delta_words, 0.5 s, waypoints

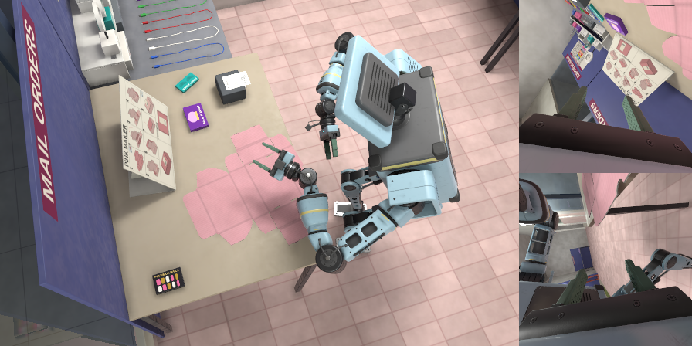R 355 1637 850, 12 33 -94, -16 94 31, 69. L 45 1479 773, -85 3 53, -45 47 -76, 65. Base. Camera 1682, 2 91 42, 100 -3 0

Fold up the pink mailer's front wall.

R right 3 up 16 near 49 tipnear 9 cw 7 L right 0 B500500500
